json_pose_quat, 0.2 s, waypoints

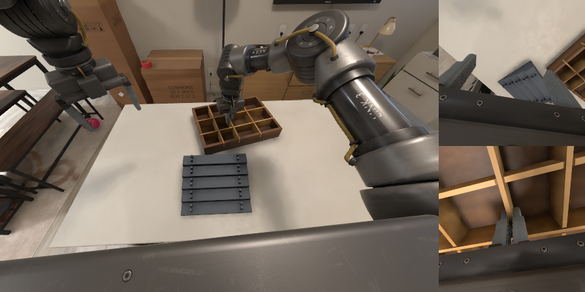R 630 -101 43, 0 0 -100, -21 98 0, 5. L 440 240 276, 0 0 -100, 60 -80 0, 110. Base. Camera 123 -7 536, 59 -5 -80, -9 -100 0
{"right": {"position": [0.630, -0.101, 0.043], "rotation": [0.001, -0.106, 0.994, -0.001], "gripper": 0.005}, "left": {"position": [0.440, 0.240, 0.276], "rotation": [0.000, -0.948, -0.318, 0.000], "gripper": 0.110}, "base": [0.000, 0.000, 0.000]}

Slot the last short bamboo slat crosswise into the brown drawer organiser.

{"right": {"position": [0.630, -0.100, 0.044], "rotation": [0.001, -0.106, 0.994, 0.000], "gripper": 0.030}}
